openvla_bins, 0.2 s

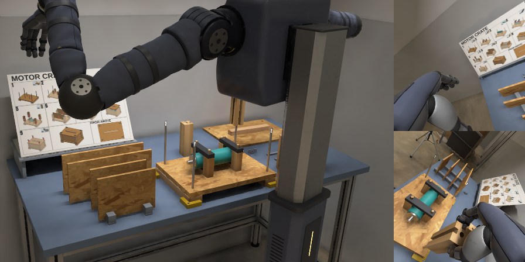R 158 -144 1700, -6 93 36, -86 14 -49, 34, tips 16 19 125, 24 68 126, 6 68 125, -10 43 56, -22 42 51. L -395 -200 1184, -4 94 35, 69 28 -66, 96, tips 15 12 123, 21 -106 124, 4 -106 125, -13 -107 122, -28 -104 102. Base. Camera 737, 4 -94 -35

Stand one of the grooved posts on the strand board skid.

127 147 135 128 128 128 52 128 128 128 128 128 128 128 128 128 128 128 128 128 128 128 128 128 128 128 128 128 255 128 128 128 128 128 128 128 128 128 128 128 128 128 128 128 128 128 128
